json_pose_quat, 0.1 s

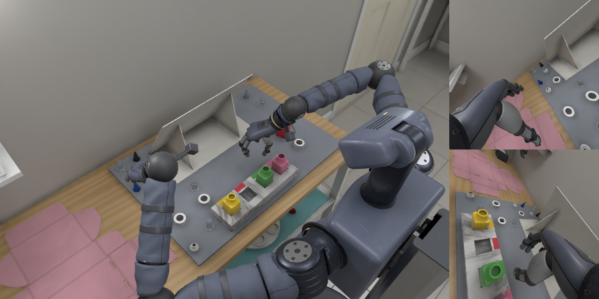R 477 -59 1027, 0 1 -100, 70 71 1, 42, tips 15 18 124, 24 75 125, 6 75 125, -10 40 66, -22 39 59. L 518 322 1129, 0 0 -100, -100 0 0, 96, tips 15 12 123, 21 -106 124, 4 -106 125, -13 -107 122, -28 -104 102. Base. Camera -85 600 1985, 50 -45 -74, -67 -74 1
{"right": {"position": [0.477, -0.059, 1.027], "rotation": [0.001, -0.380, -0.925, -0.007], "gripper": 0.042, "thumb": [0.015, 0.018, 0.124], "index": [0.024, 0.075, 0.125], "middle": [0.006, 0.075, 0.125], "ring": [-0.010, 0.040, 0.066], "little": [-0.022, 0.039, 0.059]}, "left": {"position": [0.518, 0.322, 1.129], "rotation": [0.001, 0.707, -0.707, 0.000], "gripper": 0.096, "thumb": [0.015, 0.012, 0.123], "index": [0.021, -0.106, 0.124], "middle": [0.004, -0.106, 0.125], "ring": [-0.013, -0.107, 0.122], "little": [-0.028, -0.104, 0.102]}, "base": [0.000, 0.000, 0.000]}

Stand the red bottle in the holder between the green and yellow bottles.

{"right": {"position": [0.496, -0.111, 1.027], "rotation": [0.001, -0.383, -0.924, -0.006], "little": [-0.021, 0.040, 0.059]}, "left": {"position": [0.518, 0.322, 1.128], "rotation": [0.000, 0.708, -0.707, 0.000]}}
